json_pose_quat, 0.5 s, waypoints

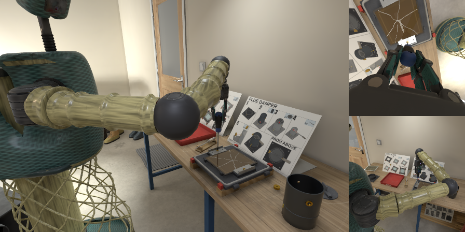R 762 -22 249, 0 0 -100, -97 25 0, 31. Base. Camera 522 -894 568, 3 94 -33, 100 -5 -6
{"arm": {"position": [0.762, -0.022, 0.249], "rotation": [0.002, 0.611, -0.792, 0.000], "gripper": 0.031}, "base": [0.000, 0.000, 0.000]}

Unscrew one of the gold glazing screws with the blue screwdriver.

{"arm": {"position": [0.761, -0.022, 0.243], "rotation": [0.001, 0.684, -0.729, -0.002], "gripper": 0.022}}
